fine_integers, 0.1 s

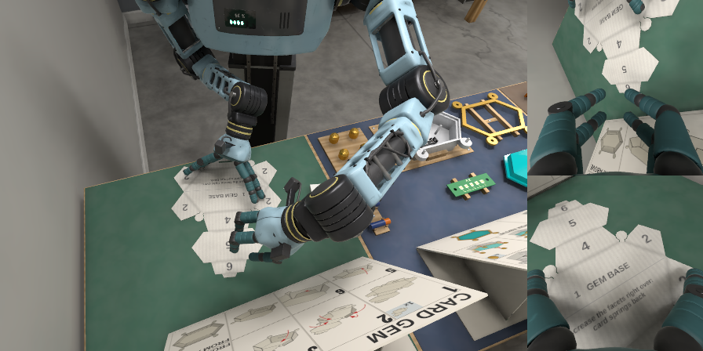R 379 -76 11, 63 -26 -73, -38 -92 0, 112, tips 19 -91 115, 19 92 115, -19 96 112, -19 -96 112. L 559 3 116, -8 -57 -82, 11 81 -58, 24, tips 19 20 131, 19 -20 131, -19 -20 131, -19 20 131. Base. Camera 778 33 654, -57 -1 -82, -4 100 2
37933,-7555,1074,27452,-5437,10808,11170,1857,-9145,11539,1857,9180,11505,-1857,9589,11151,-1857,-9577,11161,55898,293,11575,-2052,-29440,9321,2389,1858,1989,13078,1857,-2020,13061,-1857,-2018,13061,-1857,2016,13061,0,0,0

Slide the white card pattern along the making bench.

37707,-7688,1012,27250,-5747,10820,11170,1857,-9158,11529,1857,9165,11525,-1857,9431,11310,-1857,-9231,11507,55915,262,11559,-2054,-29443,9328,2406,1858,2005,13083,1857,-2046,13069,-1857,-2047,13069,-1857,2047,13069,-5,-5,0
